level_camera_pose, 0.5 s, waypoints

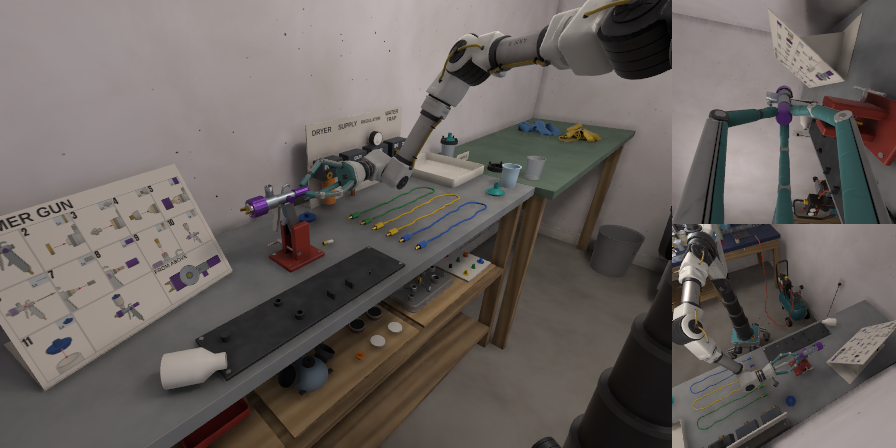R -86 345 853, -73 0 -69, 24 94 -25, 19, tips 0 -16 198, 15 8 198, -12 8 198. Base. Camera 530, -1 46 89, 100 2 0
R478586463427500431524594475019t500500500i500500500m500500500 B500500500

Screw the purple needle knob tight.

R478586463427499432566523428004t500510497i485492495m515491494
